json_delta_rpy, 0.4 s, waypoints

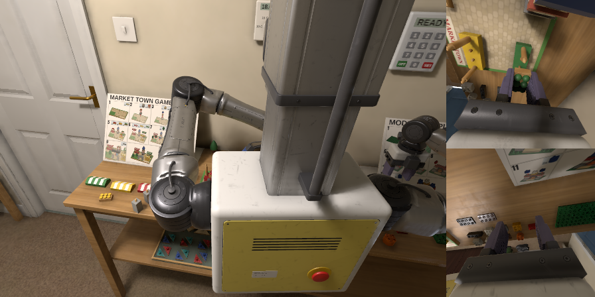R 273 -468 148, 0 0 -100, -19 -98 0, 51. L 346 -74 109, 0 0 -100, 98 -19 0, 26. Base. Camera -351 141 676, 83 -3 -56, -2 -100 1

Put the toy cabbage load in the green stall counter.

{"right": {"position": {"x": -0.2, "y": 0.1, "z": 0.0}}, "left": {"position": {"x": -0.2, "y": 0.1, "z": -45.5}, "grip": 0.19}}
